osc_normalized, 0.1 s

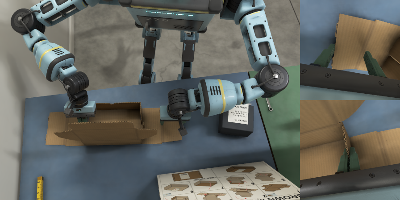R 555 -292 42, 62 9 -78, 14 -99 0, 2. L 478 55 37, 2 -6 -100, 15 -99 6, 72. Base. Camera 836 38 1098, -38 -7 -92, -13 99 -3

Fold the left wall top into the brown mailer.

[0.000, 0.000, 0.000, 0.000, 0.000, 0.000, 1.00, 0.005, -0.026, 0.047, 0.000, 0.000, 0.000, -0.26, 0.000, 0.000, 0.000]
